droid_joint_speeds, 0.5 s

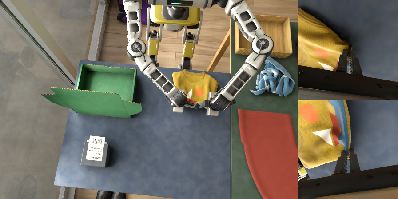R joints 81 -5 -92 44 98 -85 -40, 500 49 40, -20 12 -97, 98 -2 -20, 8. L joints 93 30 -113 70 -70 78 -56, 505 196 42, -20 -5 -98, 98 -2 -20, 7. Torso joints 379. Base. Camera 855 -78 1220, -29 -3 -96, -8 100 0

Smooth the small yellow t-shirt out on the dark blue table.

[0.00, -0.02, 0.00, -0.05, -0.01, 0.00, -0.03, 0.93, -0.01, -0.02, 0.00, -0.05, 0.00, 0.01, -0.02, 0.93, 0.000, 0.000, 0.000, 0.000]
